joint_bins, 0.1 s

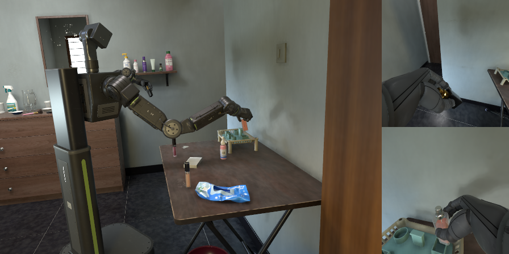R joints 30 32 23 73 42 -59 20, 626 -516 929, 53 42 -74, 74 -66 15, 23, tips 13 20 104, 20 56 105, 6 56 105, -8 35 47, -18 35 43. L joints 71 63 -56 97 94 -58 39, 575 236 1072, -3 -61 -79, -100 5 0, 14, tips 13 -24 105, 19 -50 106, 5 -50 106, -9 -36 47, -18 -35 43. Torso joints 692. Base. Camera -659 -1405 1252, 69 69 -22, 70 -71 -6

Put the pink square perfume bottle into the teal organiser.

129 127 127 124 130 130 124 27 128 128 128 128 128 128 128 128 128 128 128 128 128 128 128 128 128 128 128 128 128 128 0 128 128 128 128 128 128 128 128 128 128 128 128 128 128 128 128 128 128 128
